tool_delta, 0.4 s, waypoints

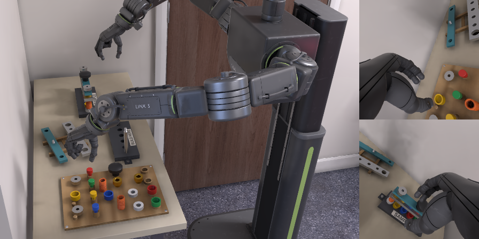R -218 641 1429, 0 100 0, -96 0 -27, 40, tips 13 13 104, 20 66 105, 5 66 105, -9 34 55, -18 32 50. L -228 720 945, -2 100 -9, 94 -1 -33, 35, tips 13 -16 105, 20 -63 105, 5 -63 105, -8 -34 56, -18 -33 50. Base. Camera 856, 2 53 85, 100 -4 0

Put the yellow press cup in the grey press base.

R500500500500500500501t500500500i500500500m500500500r500500500l501500500 L475484580503497519500t500500500i500500500m500500500r500500500l500500500 B500500500
